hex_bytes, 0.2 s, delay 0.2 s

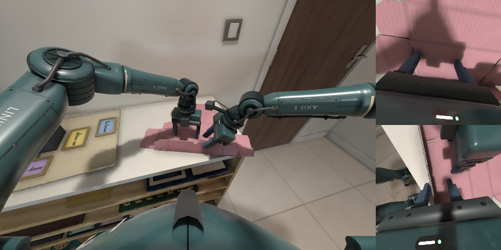R 70 380 323, -49 86 12, 10 -8 99, 41. L -6 419 390, -2 100 -8, 98 0 -20, 85. Base. Head 0 43. Camera 434, 0 68 73, 100 0 0

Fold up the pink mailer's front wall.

7B985987E800800800A228008008008008008003AE800800800800800
